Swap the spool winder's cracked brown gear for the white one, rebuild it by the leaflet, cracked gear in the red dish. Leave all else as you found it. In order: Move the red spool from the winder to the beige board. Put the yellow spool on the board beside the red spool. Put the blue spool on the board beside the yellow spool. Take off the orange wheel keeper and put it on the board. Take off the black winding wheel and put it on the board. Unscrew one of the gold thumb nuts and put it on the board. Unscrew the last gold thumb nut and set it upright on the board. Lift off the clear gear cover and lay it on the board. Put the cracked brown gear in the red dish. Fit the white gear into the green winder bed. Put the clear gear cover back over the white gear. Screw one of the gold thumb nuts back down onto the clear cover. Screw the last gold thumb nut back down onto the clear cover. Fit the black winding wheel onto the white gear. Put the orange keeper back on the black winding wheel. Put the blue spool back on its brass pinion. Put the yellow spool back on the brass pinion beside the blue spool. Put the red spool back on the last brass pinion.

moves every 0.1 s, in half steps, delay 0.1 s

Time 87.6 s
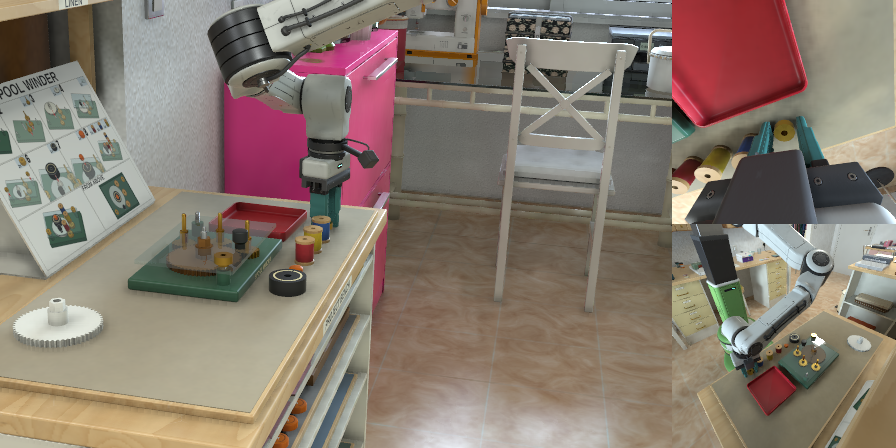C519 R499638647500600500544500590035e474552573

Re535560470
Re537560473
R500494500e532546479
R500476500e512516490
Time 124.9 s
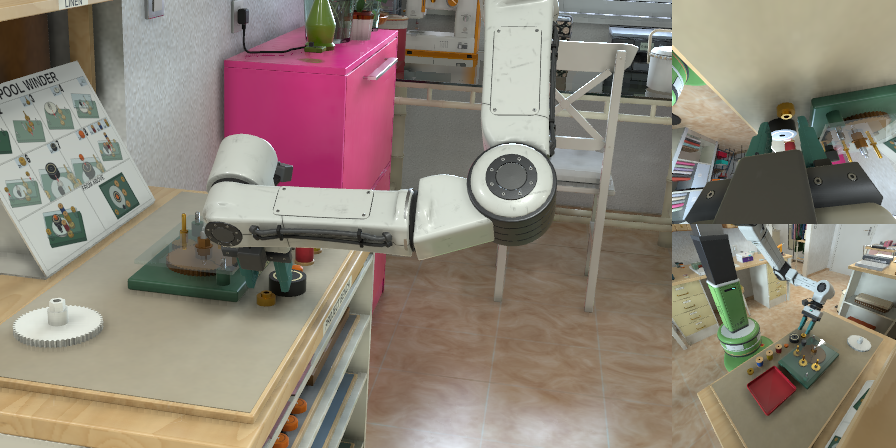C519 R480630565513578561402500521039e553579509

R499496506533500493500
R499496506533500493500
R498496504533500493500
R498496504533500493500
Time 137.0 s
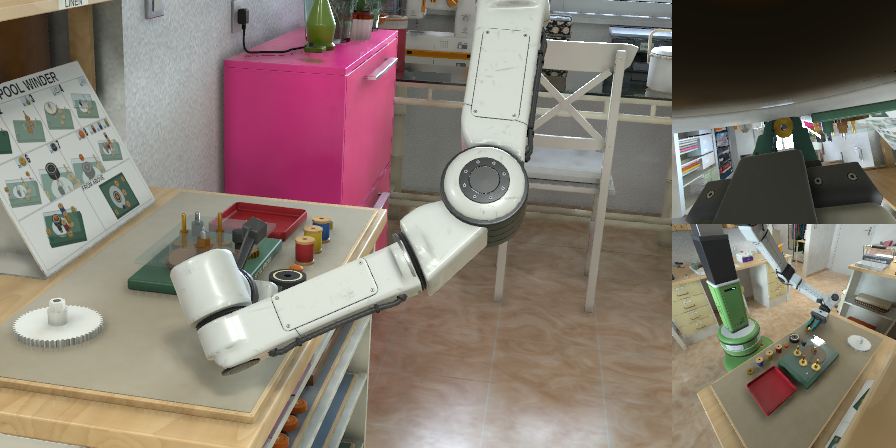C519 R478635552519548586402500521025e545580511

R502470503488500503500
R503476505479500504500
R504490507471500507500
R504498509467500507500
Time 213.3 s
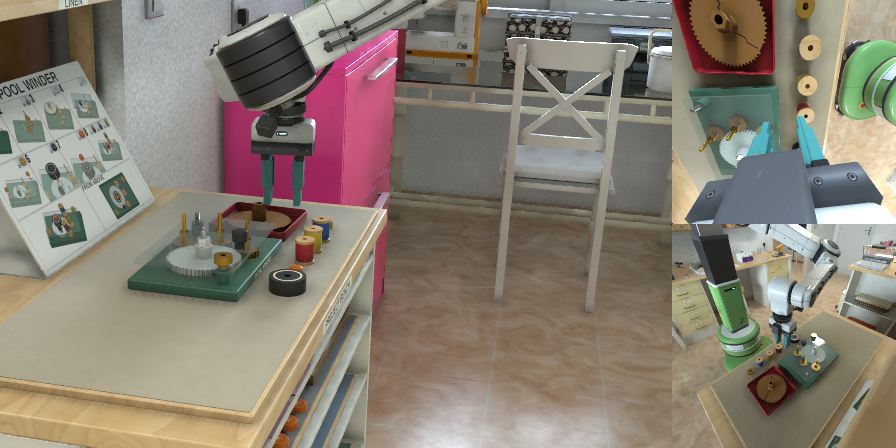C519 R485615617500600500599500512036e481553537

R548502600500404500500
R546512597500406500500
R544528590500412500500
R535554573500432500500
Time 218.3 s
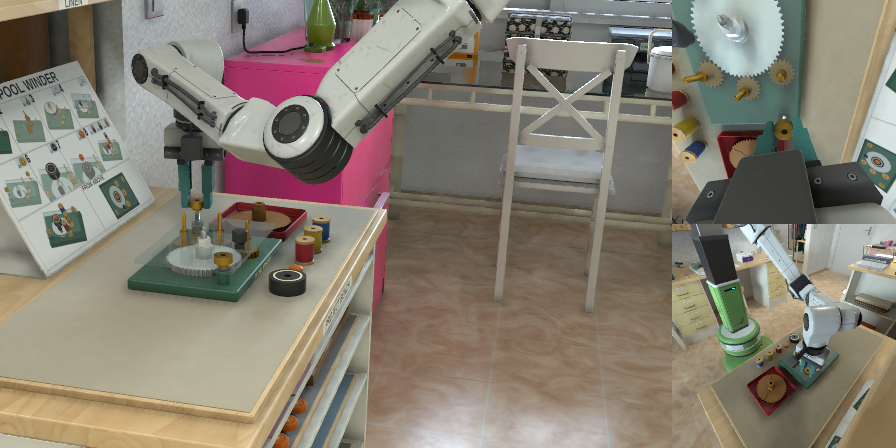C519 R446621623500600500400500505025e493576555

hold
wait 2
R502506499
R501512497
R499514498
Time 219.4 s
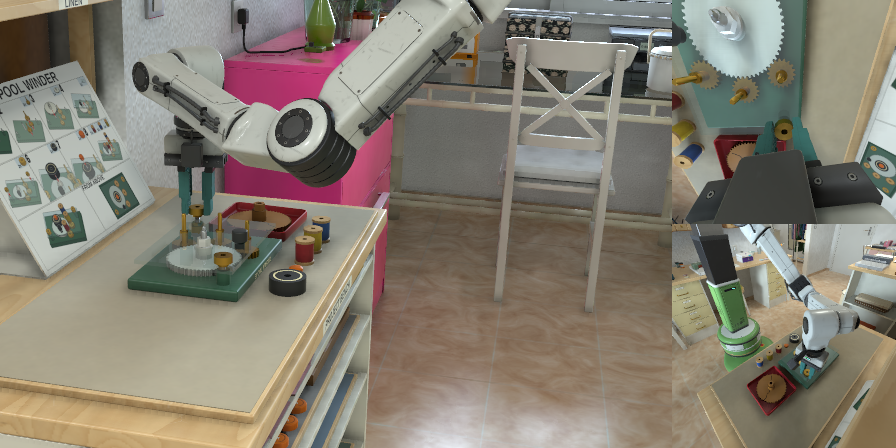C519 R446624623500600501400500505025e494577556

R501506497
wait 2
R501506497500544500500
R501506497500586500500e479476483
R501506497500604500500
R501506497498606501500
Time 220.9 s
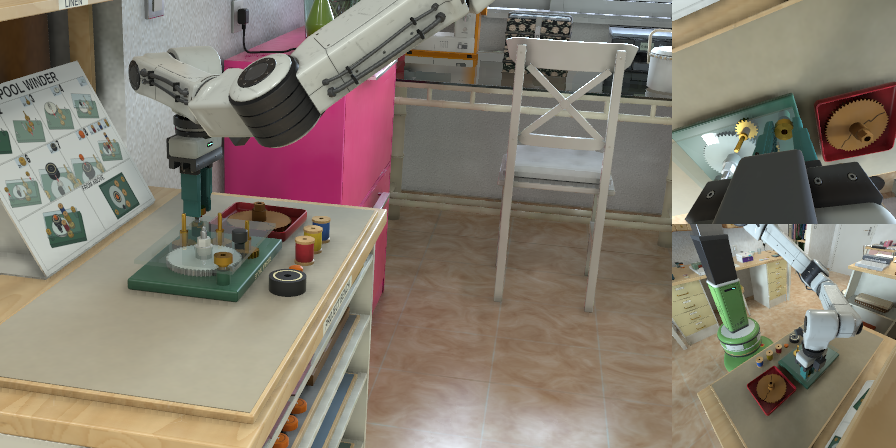C519 R446624623501600500559500581025e481560548

R499506498501606502500
R499506498501606502500e485472495
R499506498501606502500
R499506498500606500500
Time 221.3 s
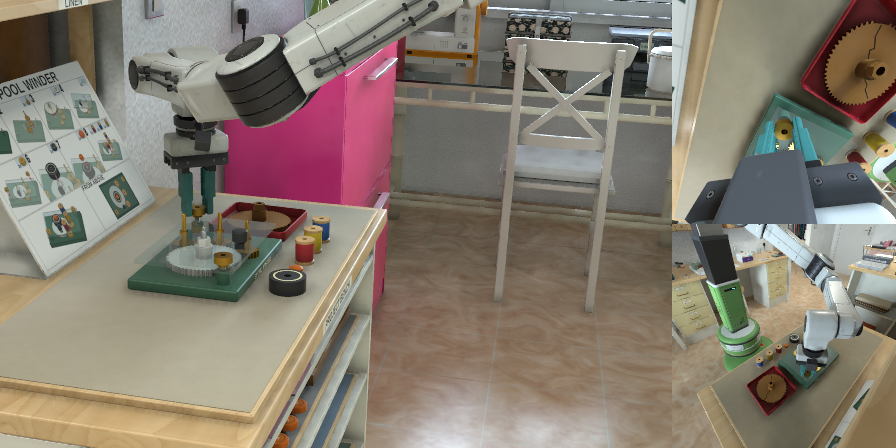C519 R446624623500600500597500525025e478554547

R499506498500606500500e486474497
R499506498501606502500
R499506498501606502500
R499506498500606500500e488476500
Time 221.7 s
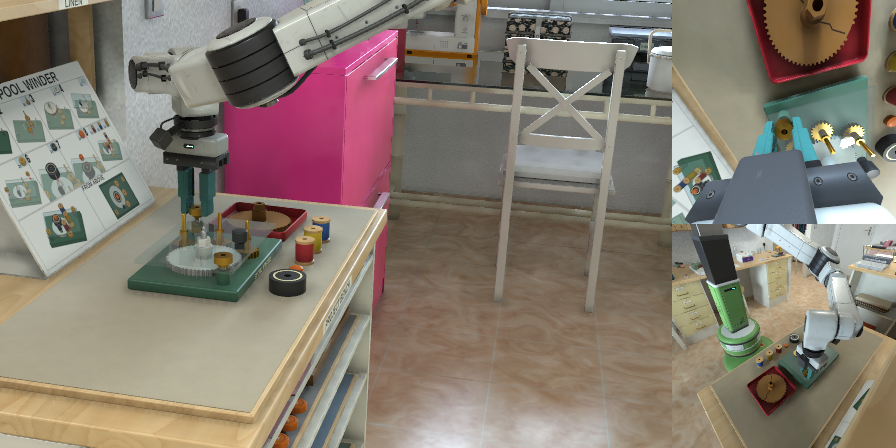C519 R446624623500600500587500450025e475548547

R499506498500606500500
R499506498501606502500
R499506498501606502500e491480501
R499506498500606500500
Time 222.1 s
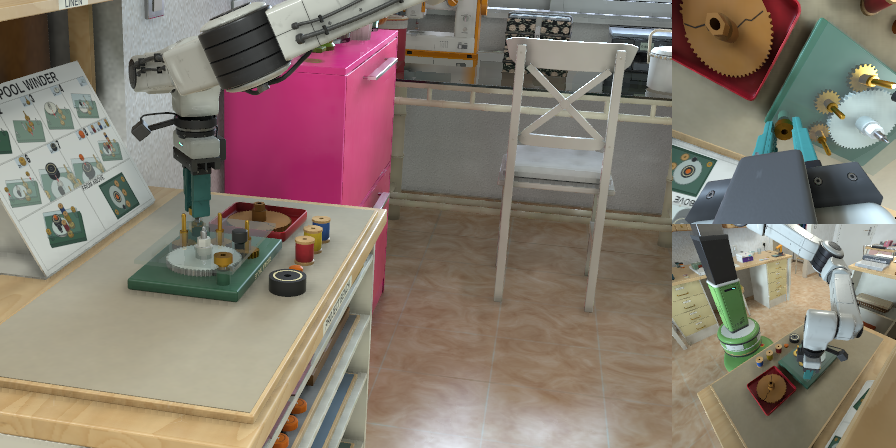C519 R446624623500600500517500402025e472543548

R499506498500606500500
R499506498500600500510e492482503
R499506498500564500509
hold
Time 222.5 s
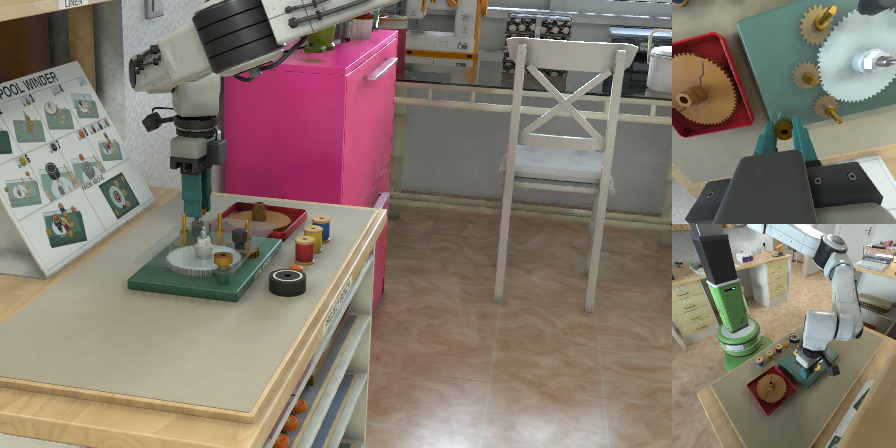C519 R446625623500600500462500408027e471540549

hold
R500502500502502499500
hold
hold
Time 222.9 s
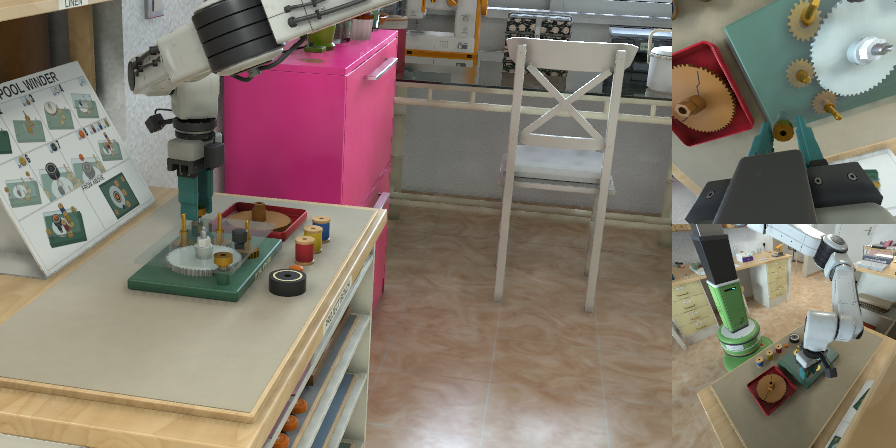C519 R446625623500600500461500408034e471540548

hold
R502500499500454500500
R502500499498406501500
R501500502498388501500e508518497
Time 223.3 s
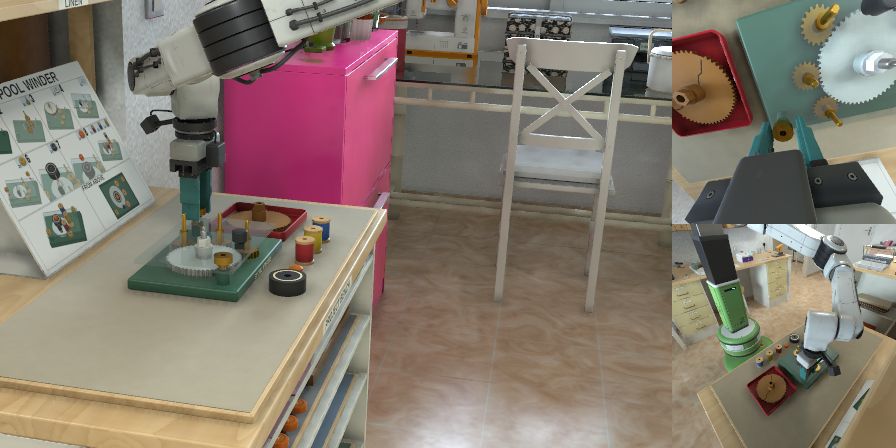C519 R446625623500600500493500400034e472542548

R501500502500388500500
R500498500500388500500
R502500499500388500500e511520498
R500500500500388500500
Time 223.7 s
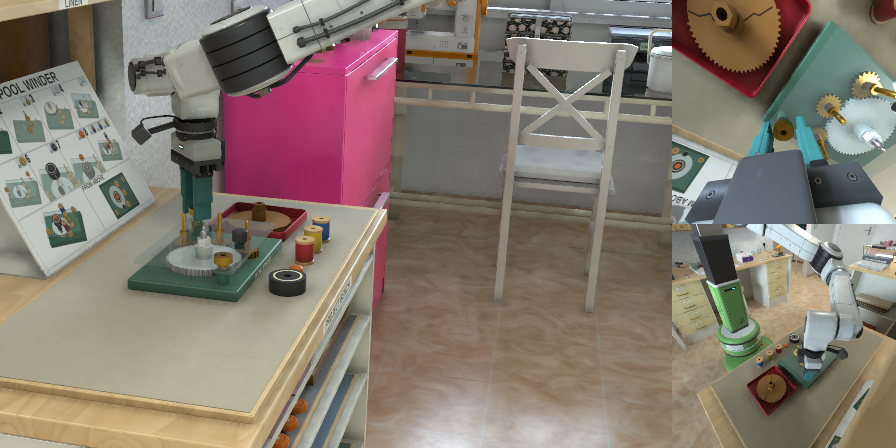C519 R446625623500600500576500436034e474547547

R500500500500386500500
R500500500497386499500e513524501
R500500500499388498500
R500500500500388500500
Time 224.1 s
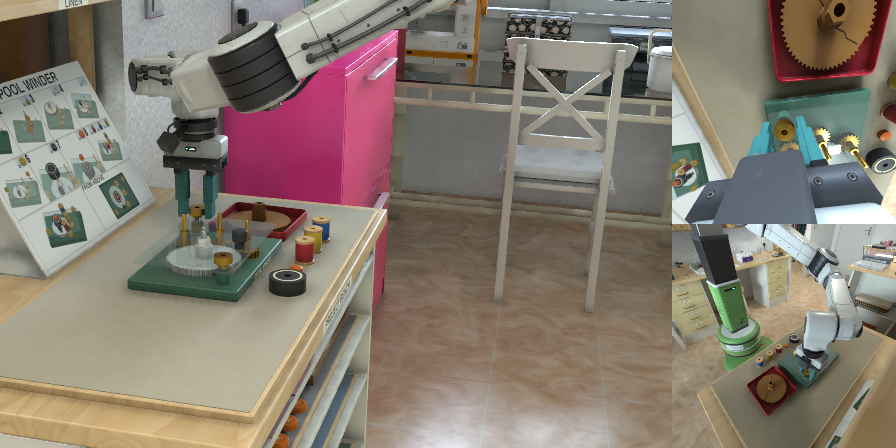C519 R446625623501600500600499504034e477552547

R502500499498388501500e514526500
R501498502498388501500
R500500500500388500500
R500500500500388500500e519530504
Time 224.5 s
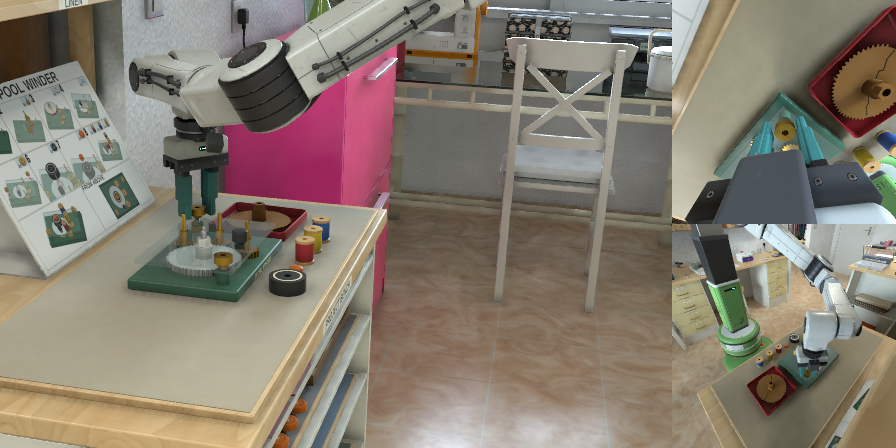C519 R446625623500600500556500583034e481559548

R500500500500388500500
R501500502500386500500
R502500499500386500500e521530510
R500498500499388498500
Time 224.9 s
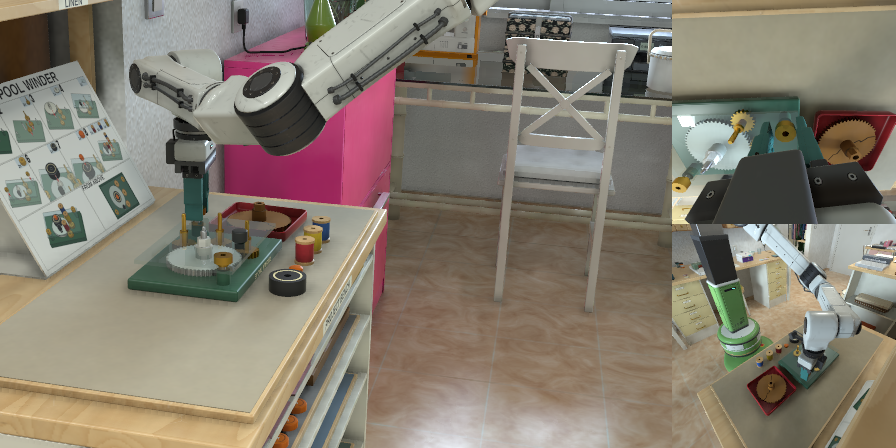C519 R446625623500600500475500597034e485565549

R500498500500388500500
R501502502498388501500e523532514
R500500500498388501500
R500500500500388500500
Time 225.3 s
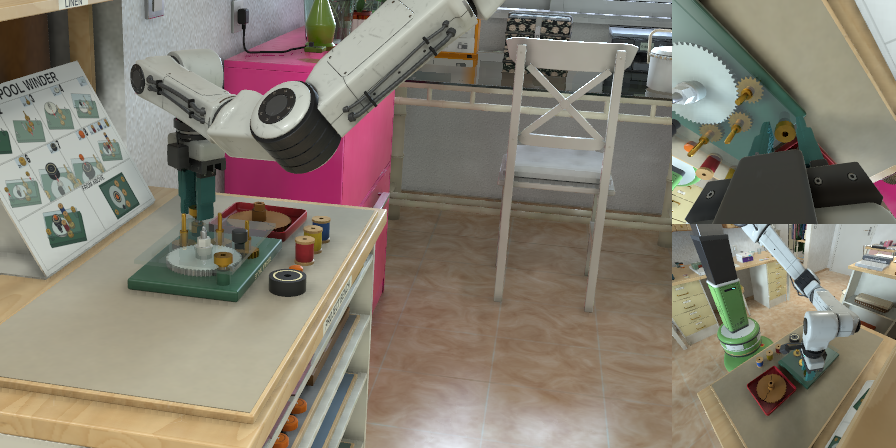C519 R446625623500600500417500556034e490572553

R502500499500388500500e526528519
R502500499500388500500
R500500500500396500500
R500500500499434498500e511514514
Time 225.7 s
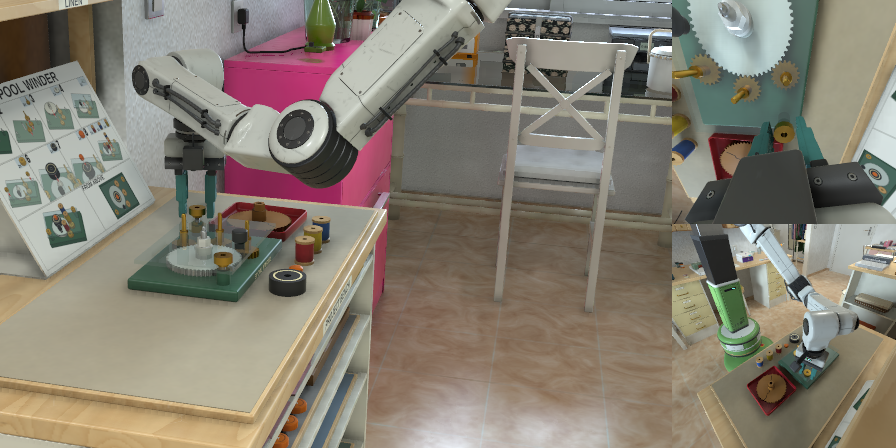C519 R446625623500600501402500478034e497579557

R500500500498476501500
R500498500498496501500
R501498502500500500466
hold
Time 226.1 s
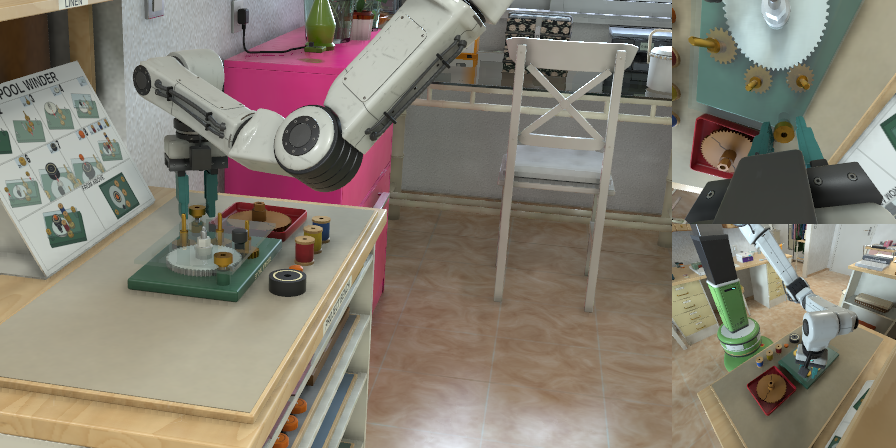C519 R446625623500600500406500467034e497579558

hold
R502500499
hold
hold
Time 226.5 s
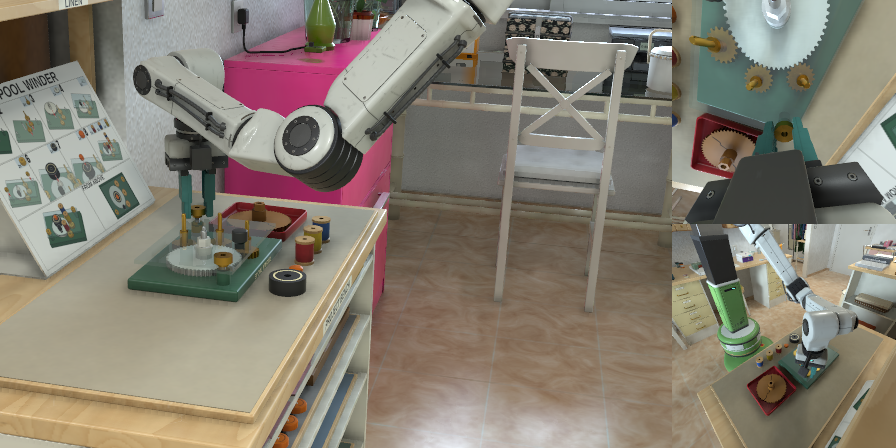C519 R446625623500600500406500467025e497579558

R500500500500508500500
R500500500500546500500
R500500500500588500500e478476481
R499500498500608500500
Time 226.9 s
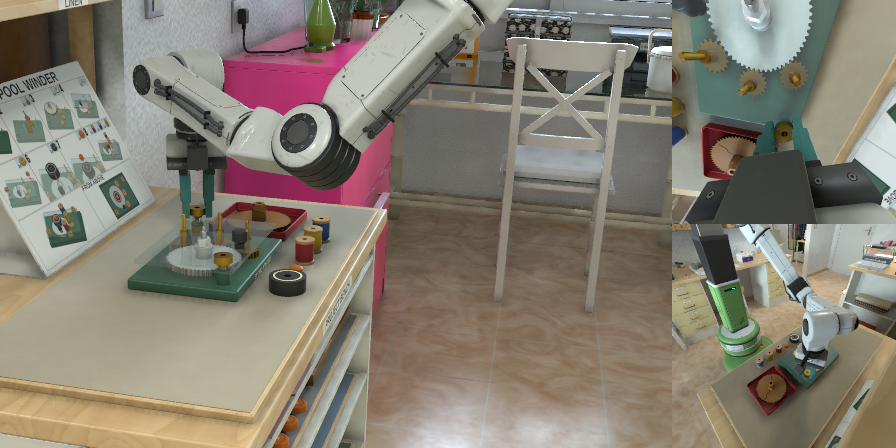C519 R446625623500600500400500500025e494576556

R499500498500612500500
R500500500500614500500e474470479
R500500500502614499500
R500500500502612499500e474466481
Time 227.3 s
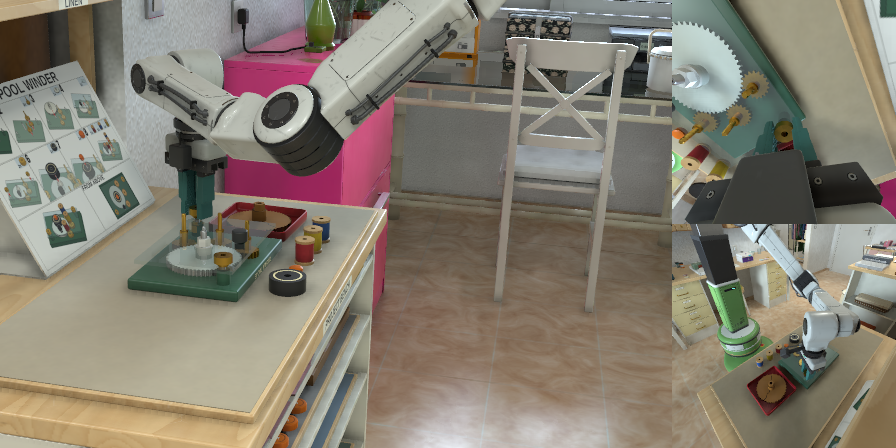C519 R446625623500600500433500575025e489570552

R502500499500612500500
R502500499500612500500
R502500499500612500500e477466486
R502500499500614500500
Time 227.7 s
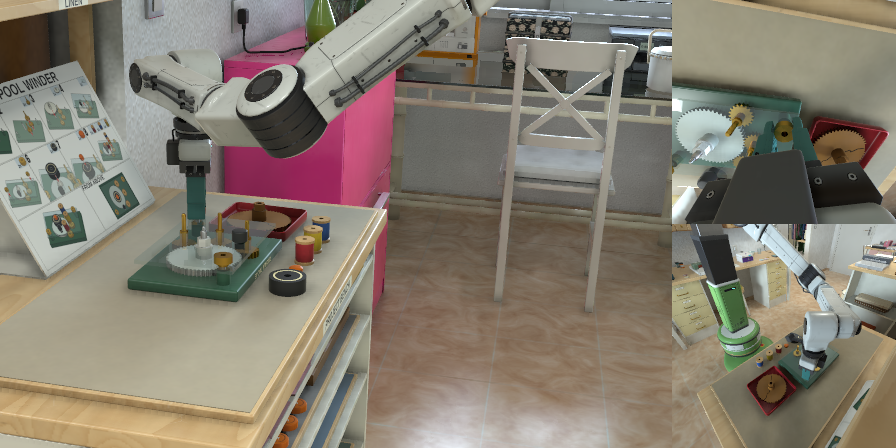C519 R446625623500600500521500598025e483563549

R501500497500614500500
R501500497500612500500e480468491
R501500497500612500500
R501500497500612500500
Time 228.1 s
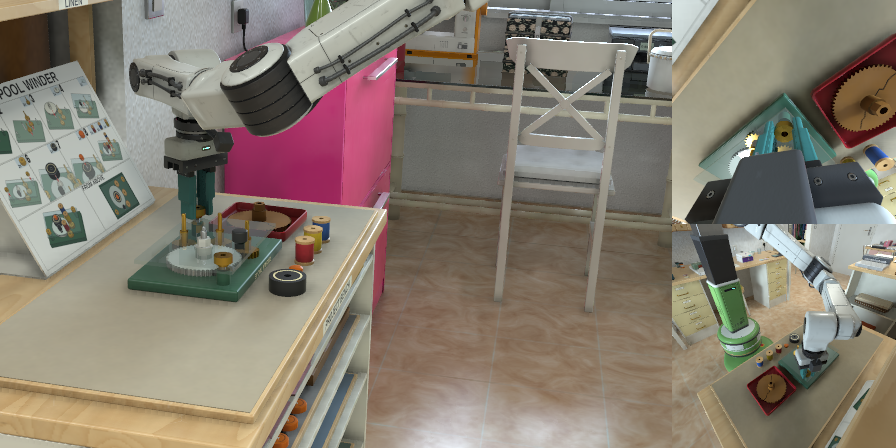C519 R446625623500600500587500550025e479556548

R501500497500612500500e483470496
R501500497500614500500
R500500496500614500500
R500500496500612500500e486472500
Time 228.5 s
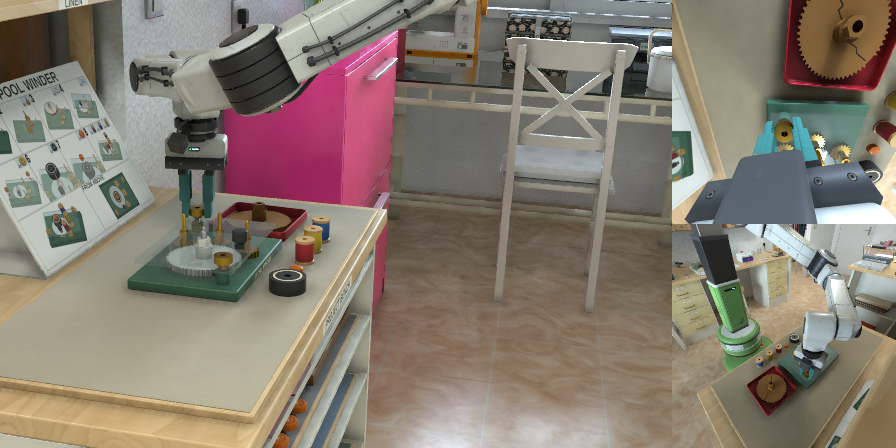C519 R446625623500600500595500469025e476550548

R500500496500612500500
R498500497500612500500
R498500497500612500500e488474500
R498500497500612500500
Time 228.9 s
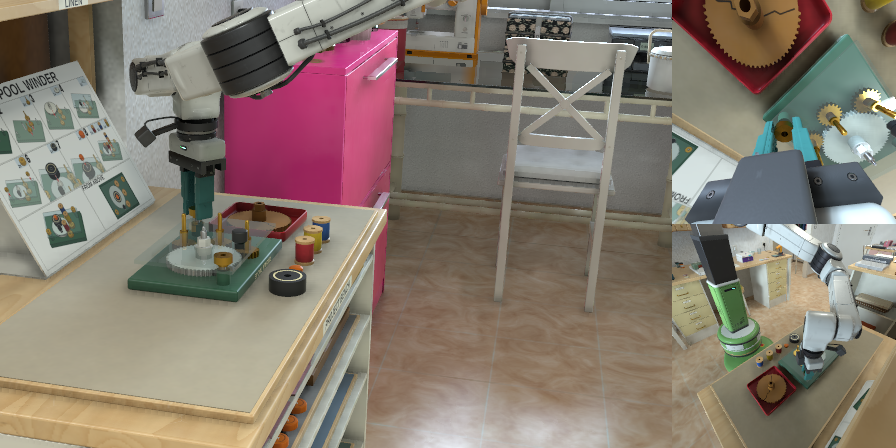C519 R447626623500600500541500409025e473545548

R498500497500614500500
R498500497500614500500e491480504
R496500498500606500510
R496500498500566500509
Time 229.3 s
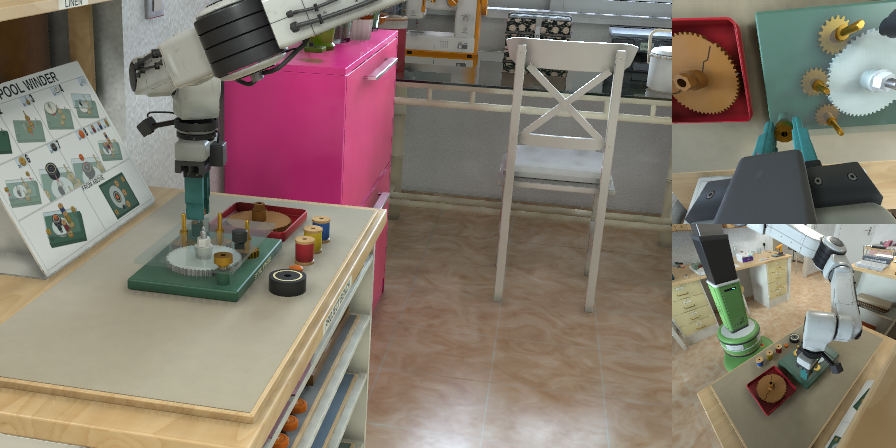C519 R447626623500600500471500404025e471541549

R497500499500524500500
hold
hold
hold
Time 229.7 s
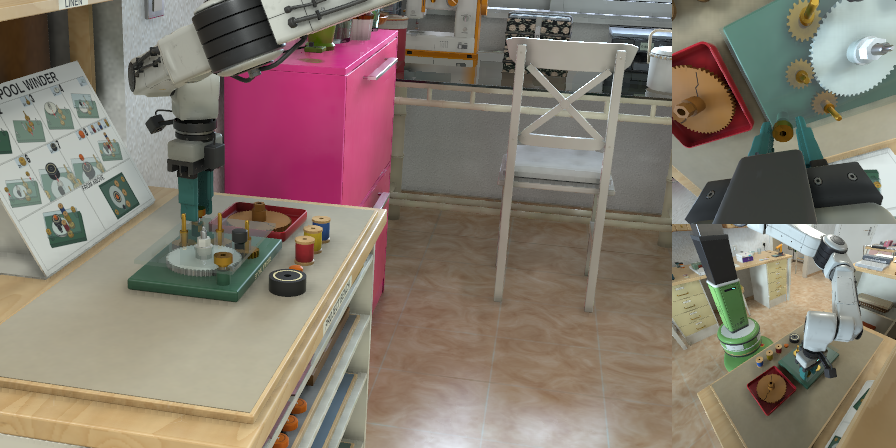C519 R446626623500600500461500408034e471540549

hold
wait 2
R500498500500454500500e502502496
R500498500500406500500
R500500500500388500500
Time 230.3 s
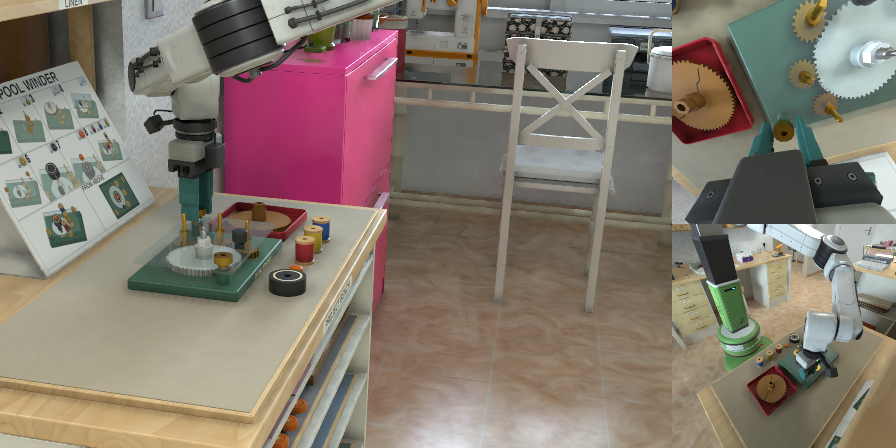C519 R446625623500600500493500400034e472541548

R502500499500388500500e509520496
R502500499498388501500
R500500500498388501500
R501500502500388500500e511522498
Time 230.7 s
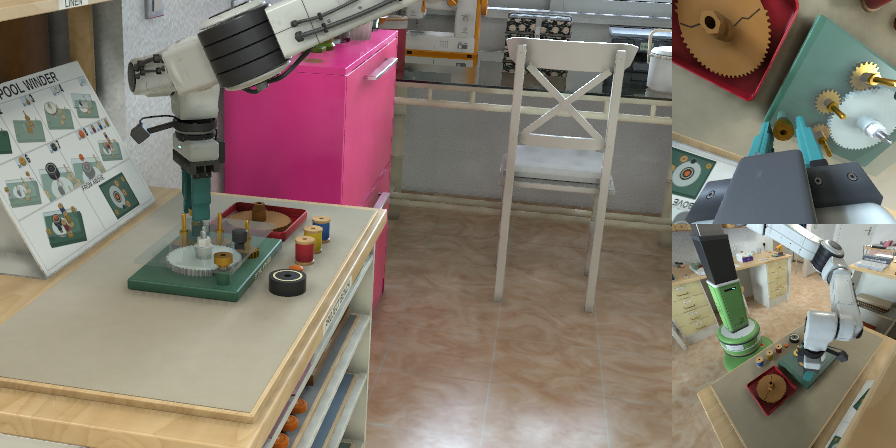C519 R446626623500600500561500421034e474546548

R500498500500388500500
R500498500500386500500
R502500499500386500500
R500500500500388500500e513524501
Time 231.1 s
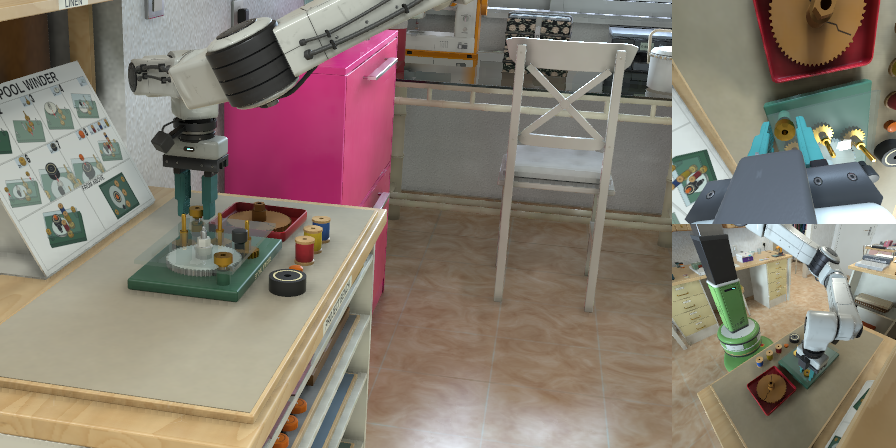C519 R446625623500600500600500493034e477552547

R500500500499388498500
R500500500499388498500
R500500500498388501500e517528504
R500500500498388501500
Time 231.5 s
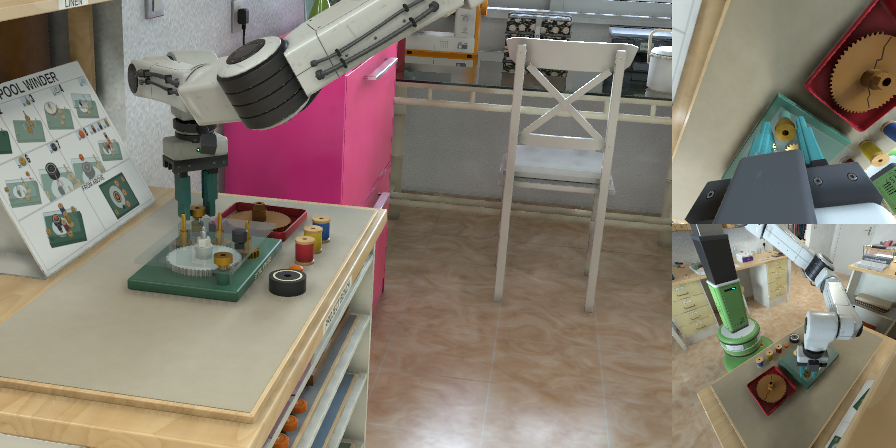C519 R446626623500600500572499569034e480558548

R500500500500388500500
R500500500500386500500e520530509
R501500502500386500500
R503498501500388500500
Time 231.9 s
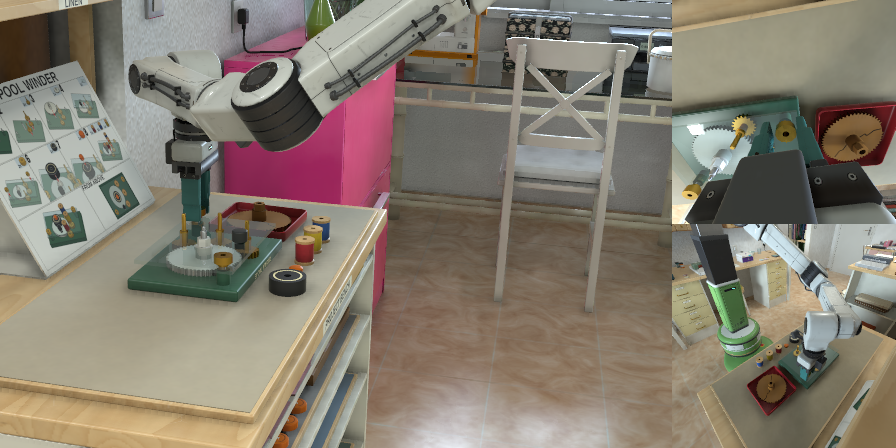C519 R446626623500600500485500599034e485565549

R502500499499388498500e522530512
R500500500497388499500
R500500500498388501500
R501500502500388500500e526532514
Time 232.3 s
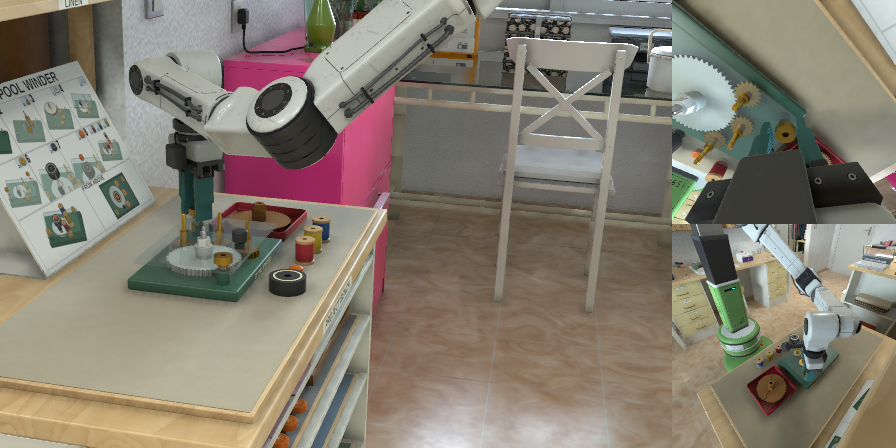C519 R446626623500600500417500556034e490572553

R500500500500388500500
R500500500498388501500
R500498500498396501500e524524518
R500498500500434500500
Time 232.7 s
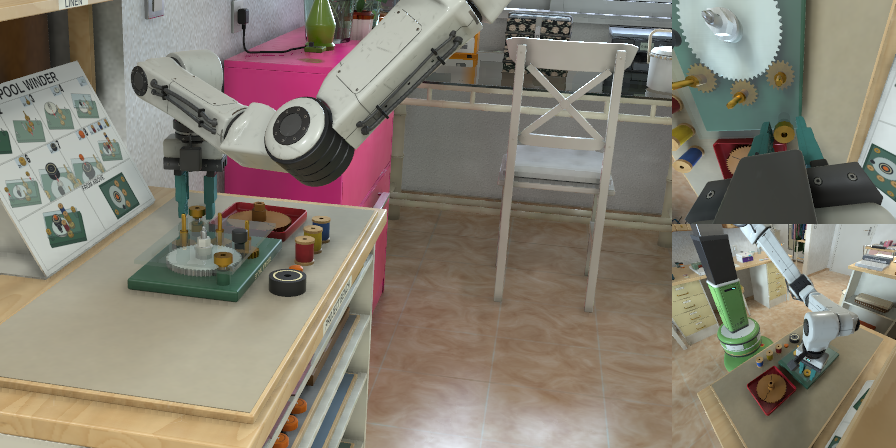C519 R446626623500600500401500487034e496578557

R500500500500476500500
hold
R502500499500500500466
hold
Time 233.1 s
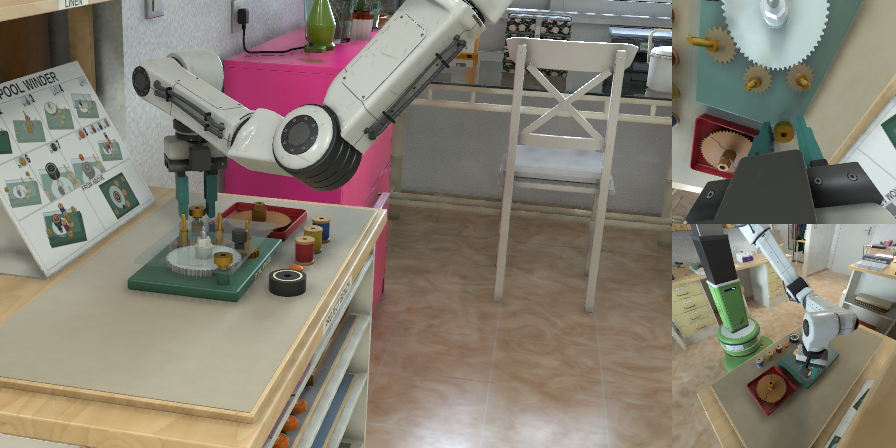C519 R446626623500600500406500467034e496579557

hold
hold
hold
hold
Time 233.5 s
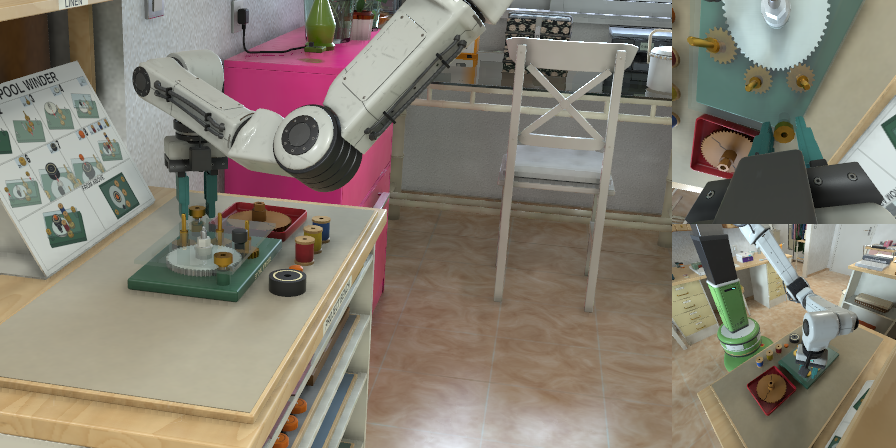C519 R446626623500600500405501467026e496579557

hold
hold
R498498501500508500500
R498498501500546500500
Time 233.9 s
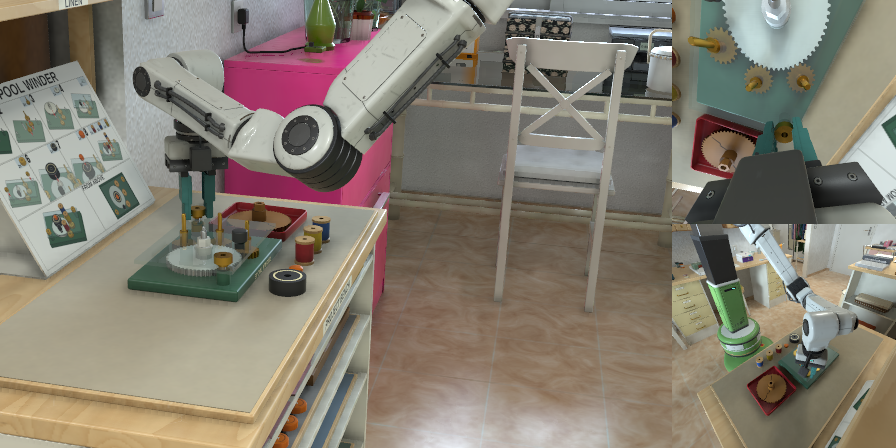C519 R446626623500600500405501468025e496579557

R498498501501588502500e476476482
R498498501501610502500
R500498500500614500500
R500498500500614500500e473466480
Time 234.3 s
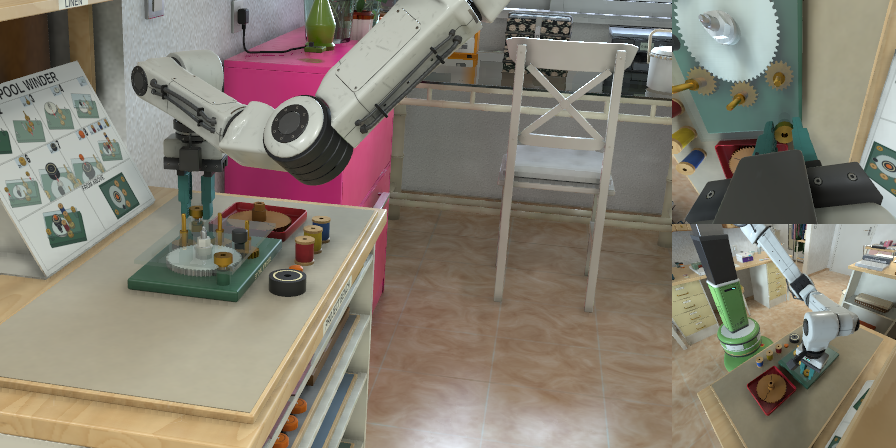C519 R446626623500600500405500531025e491573553

R500498500501612502500
R500498500500612500500
R503498501500614500500e476466485
R503498501502614499500
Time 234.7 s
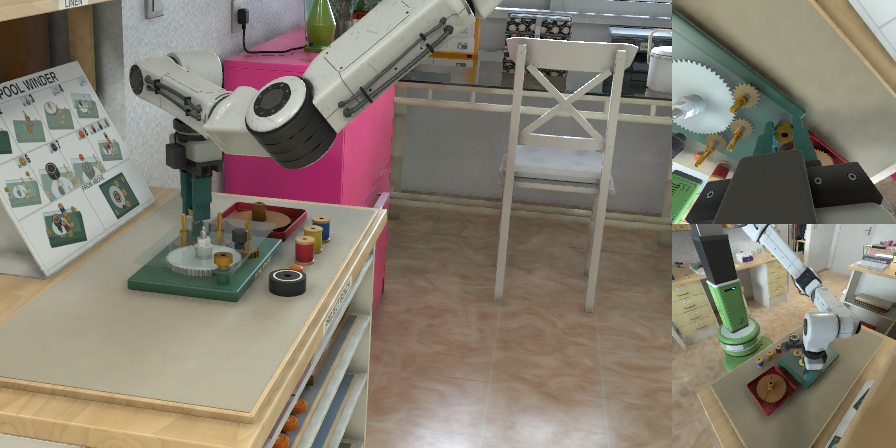C519 R446626623500600500469500595025e486566550

R502498499502612499500
R503498498500612500500e478466488
R503498498500612500500
R503498498500612500500
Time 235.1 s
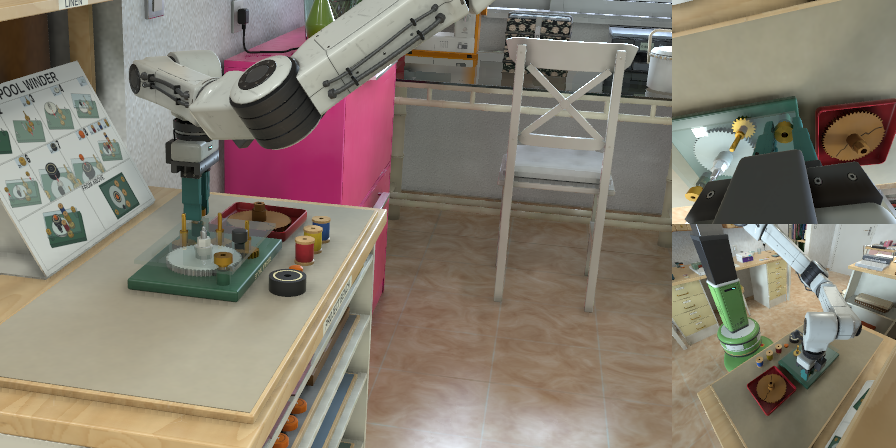C519 R446626623500600500550500587025e481559548

R502498496500614500500e481468493
R502498496500614500500
R502498496500612500500
R501498494500612500500e483470496
